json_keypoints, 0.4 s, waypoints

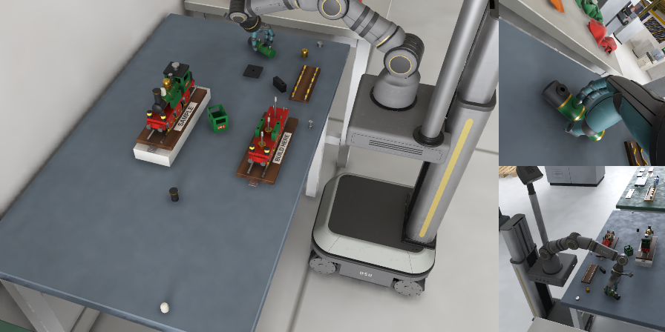R 542 -131 25, 0 0 -100, -54 -84 0, 41, tips 12 12 105, 20 66 105, 5 66 105. Base. Camera 117 1343 1061, 21 -64 -74, -95 -30 -1
{"arm": {"points": [541.9, -130.8, 145.0, 558.1, -105.0, 24.9, 525.3, -156.7, 25.0], "thumb": [12.3, 12.4, 104.7], "index": [20.4, 66.3, 105.1], "middle": [5.0, 66.2, 105.2]}, "base": [0.0, 0.0, 0.000]}

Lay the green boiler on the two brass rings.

{"arm": {"points": [542.0, -130.4, 144.6, 554.0, -111.3, 24.6, 529.6, -149.7, 24.6], "thumb": [12.4, 21.1, 104.8], "index": [20.5, 57.8, 105.2], "middle": [5.0, 57.7, 105.3]}, "base": [0.0, -0.1, 0.000]}
